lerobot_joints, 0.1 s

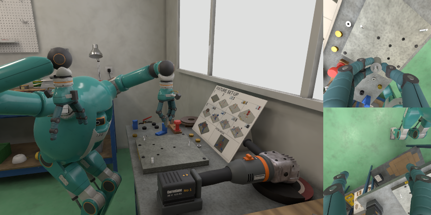R joints -56 88 120 128 -55 109 128, 257 -400 207, 0 0 -100, 0 100 0, 126, tips 0 -75 146, 12 74 147, -12 74 147. L joints 140 30 -82 70 -69 94 -52, 522 -68 155, -1 0 -100, -53 -85 1, 13, tips 0 16 144, 12 -15 146, -12 -14 146. Torso joints 339. Base. Camera 747 -957 455, -26 93 -26, 96 26 -1
{"right_j1.pos": -56.5, "right_j2.pos": 88.3, "right_j3.pos": 119.9, "right_j4.pos": 128.0, "right_j5.pos": -55.4, "right_j6.pos": 108.6, "right_j7.pos": 127.6, "right_grip.pos": 100, "right_thumb_x.pos": 0.0, "right_thumb_y.pos": -74.9, "right_thumb_z.pos": 145.6, "right_index_x.pos": 11.5, "right_index_y.pos": 73.6, "right_index_z.pos": 146.7, "right_middle_x.pos": -11.5, "right_middle_y.pos": 73.6, "right_middle_z.pos": 146.7, "left_j1.pos": 139.7, "left_j2.pos": 30.2, "left_j3.pos": -82.4, "left_j4.pos": 69.7, "left_j5.pos": -68.8, "left_j6.pos": 94.2, "left_j7.pos": -51.8, "left_grip.pos": 10, "left_thumb_x.pos": 0.0, "left_thumb_y.pos": 15.8, "left_thumb_z.pos": 144.5, "left_index_x.pos": 11.5, "left_index_y.pos": -14.6, "left_index_z.pos": 146.1, "left_middle_x.pos": -11.5, "left_middle_y.pos": -13.8, "left_middle_z.pos": 146.0, "t1.pos": 338.9, "forward.pos": 0.0, "left.pos": 0.0, "turn_left.pos": 0.0}

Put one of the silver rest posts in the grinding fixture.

{"right_j1.pos": -56.5, "right_j2.pos": 88.3, "right_j3.pos": 119.9, "right_j4.pos": 128.0, "right_j5.pos": -55.4, "right_j6.pos": 108.5, "right_j7.pos": 127.6, "right_grip.pos": 100, "right_thumb_x.pos": 0.0, "right_thumb_y.pos": -74.9, "right_thumb_z.pos": 145.6, "right_index_x.pos": 11.5, "right_index_y.pos": 73.6, "right_index_z.pos": 146.8, "right_middle_x.pos": -11.5, "right_middle_y.pos": 73.6, "right_middle_z.pos": 146.8, "left_j1.pos": 137.8, "left_j2.pos": 24.4, "left_j3.pos": -83.5, "left_j4.pos": 60.7, "left_j5.pos": -71.1, "left_j6.pos": 92.8, "left_j7.pos": -55.9, "left_grip.pos": 0, "left_thumb_x.pos": 0.0, "left_thumb_y.pos": -7.0, "left_thumb_z.pos": 133.5, "left_index_x.pos": 11.5, "left_index_y.pos": 4.4, "left_index_z.pos": 138.1, "left_middle_x.pos": -11.5, "left_middle_y.pos": 4.2, "left_middle_z.pos": 138.1, "t1.pos": 338.9, "forward.pos": 0.0, "left.pos": -0.1, "turn_left.pos": 0.0}
